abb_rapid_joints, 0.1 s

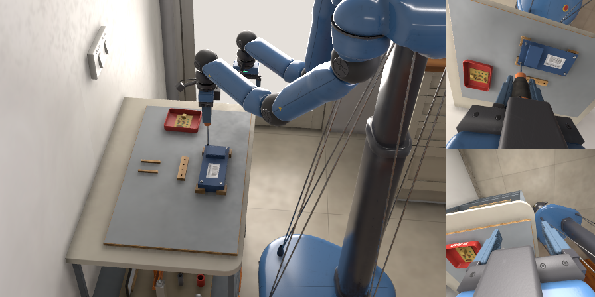R joints 46 -4 100 0 -96 49, 311 -453 102, 0 0 -100, -100 8 0, 86. L joints -48 33 65 0 -98 -134, 449 -188 190, 0 0 -100, 2 100 0, 33. Torso joints 829. Base. Camera 376 1392 1468, 1 -74 -67, -100 -1 0
T_ROB_R: MoveAbsJ [45.7,-3.9,99.9,0.0,-96.1,49.1], vmax, fine, tool0;
T_ROB_R: g_MoveTo 86.3;
T_ROB_L: MoveAbsJ [-47.6,32.7,64.9,-0.1,-97.6,-133.8], vmax, fine, tool0;
T_ROB_L: g_MoveTo 32.5;
Set_torso [828.9];
Set_base [0.0,0.0,0.0];

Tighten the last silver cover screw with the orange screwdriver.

T_ROB_R: MoveAbsJ [45.7,-3.8,99.8,0.0,-96.1,49.1], vmax, fine, tool0;
T_ROB_L: MoveAbsJ [-47.7,32.7,64.6,-0.1,-97.2,-161.8], vmax, fine, tool0;
T_ROB_L: g_MoveTo 0.0;
Set_base [0.2,-0.1,0.0];
